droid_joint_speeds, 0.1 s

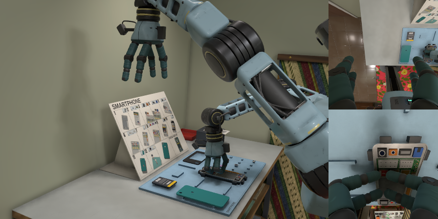R joints 105 51 -118 105 -77 78 -41, 428 -229 19, -17 0 -99, 0 -100 0, 8, tips 19 -12 109, 19 12 109, -19 9 108, -19 -9 108. L joints 138 6 -125 34 -41 115 -66, 522 152 410, 0 0 -100, 0 -100 0, 112, tips 19 66 131, 19 -66 131, -19 -66 131, -19 66 131. Torso joints 601. Base. Camera 80 869 497, 46 -86 -21, -88 -48 5

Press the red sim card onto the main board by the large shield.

[0.00, 0.00, 0.00, 0.00, 0.00, 0.00, 0.00, 0.87, 0.000, 0.000, 0.000, 0.000, 0.023, 0.004, 0.000, 0.000, 0.000, 0.000, 0.000, 0.000, 0.00, 0.00, 0.00, 0.00, 0.00, 0.00, 0.00, 0.00, 0.000, 0.000, 0.000, 0.000, 0.000, 0.000, 0.000, 0.000, 0.000, 0.000, 0.000, 0.000, 0.000, 0.000, 0.000, 0.00]
